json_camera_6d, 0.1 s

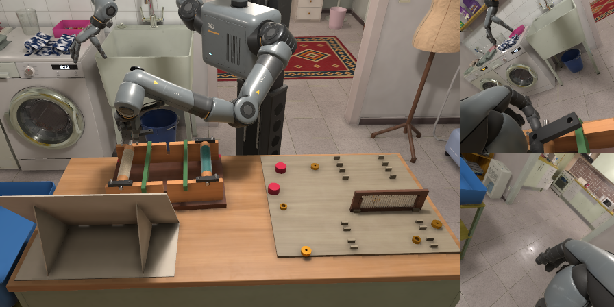R -596 -407 1571, -2 80 60, -93 20 -30, 96, tips 17 -13 122, 29 106 123, 6 107 125, -18 107 121. L -319 -58 1221, -1 78 62, 51 54 -67, 4, tips 17 -31 107, 25 -58 109, 6 -45 63, -14 -43 57. Base. Camera 839, 1 -80 -60
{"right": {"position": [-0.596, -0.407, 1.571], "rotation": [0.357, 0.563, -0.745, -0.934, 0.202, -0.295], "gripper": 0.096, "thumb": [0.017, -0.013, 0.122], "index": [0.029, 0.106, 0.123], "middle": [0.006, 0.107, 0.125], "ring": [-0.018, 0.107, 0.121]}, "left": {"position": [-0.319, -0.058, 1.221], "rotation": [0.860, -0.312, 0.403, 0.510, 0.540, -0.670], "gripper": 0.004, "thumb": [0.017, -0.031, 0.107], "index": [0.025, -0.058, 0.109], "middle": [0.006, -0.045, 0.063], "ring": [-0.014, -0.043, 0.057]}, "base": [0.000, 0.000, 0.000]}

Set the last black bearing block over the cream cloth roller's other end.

{"right": {"position": [-0.595, -0.407, 1.571], "rotation": [0.358, 0.562, -0.746, -0.934, 0.203, -0.295], "gripper": 0.096, "thumb": [0.017, -0.013, 0.122], "index": [0.029, 0.106, 0.124], "middle": [0.006, 0.107, 0.125], "ring": [-0.018, 0.107, 0.121]}, "left": {"position": [-0.363, -0.062, 1.242], "rotation": [0.930, -0.218, 0.297, 0.368, 0.580, -0.726], "gripper": 0.000, "thumb": [0.019, -0.041, 0.104], "index": [0.024, -0.047, 0.103], "middle": [0.006, -0.045, 0.063], "ring": [-0.014, -0.043, 0.057]}, "base": [0.000, 0.000, 0.000]}
